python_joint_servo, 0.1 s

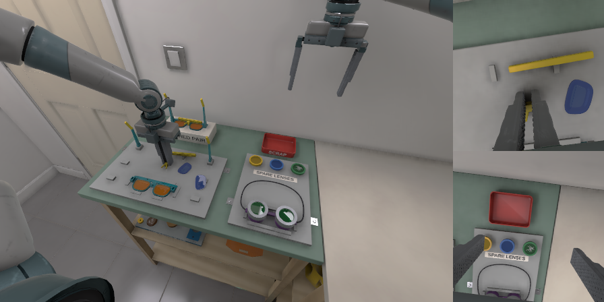R joints 114 10 -101 57 -67 97 -134, 722 -66 267, 0 0 -100, 0 -100 0, 128. L joints -48 133 24 115 105 -50 49, 527 374 14, 0 0 -100, 3 -100 0, 10. Torso joints 662. Base. Camera 135 26 520, 69 21 -69, 30 -96 0
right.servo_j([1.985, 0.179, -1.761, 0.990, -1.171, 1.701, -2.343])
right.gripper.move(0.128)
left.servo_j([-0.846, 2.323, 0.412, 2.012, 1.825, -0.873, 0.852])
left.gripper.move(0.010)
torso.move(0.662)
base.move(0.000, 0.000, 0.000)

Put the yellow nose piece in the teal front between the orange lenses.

left.servo_j([-0.832, 2.320, 0.413, 2.014, 1.835, -0.885, 0.845])
left.gripper.move(0.000)
